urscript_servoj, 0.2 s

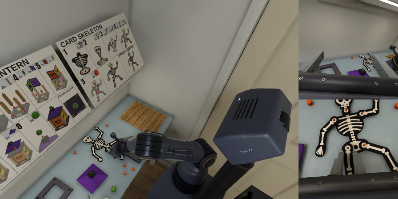R joints -58 74 -49 114 149 23 64, 515 -40 24, 60 10 -79, 16 -99 0, 20. L joints 62 12 -1 142 91 77 12, 361 307 246, 92 -39 -7, -38 -92 6, 110. Torso joints 511. Base. Camera 68 346 1053, 36 -61 -70, -81 -58 10
servoj([-1.0161, 1.2887, -0.8600, 1.9816, 2.5932, 0.4041, 1.1157]) # right
rq_move(209) # right
servoj([1.0746, 0.2056, -0.0245, 2.4774, 1.5891, 1.3438, 0.2018]) # left
rq_move(0) # left
set_torso([0.511])
set_base([0.000, 0.000, 0.0000])

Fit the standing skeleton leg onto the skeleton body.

servoj([-1.0240, 1.3302, -0.8733, 1.9763, 2.5934, 0.4309, 1.1471]) # right
rq_move(255) # right
servoj([1.0756, 0.2130, -0.0251, 2.4768, 1.5892, 1.3452, 0.1948]) # left
set_torso([0.513])
set_base([0.000, 0.000, 0.0001])
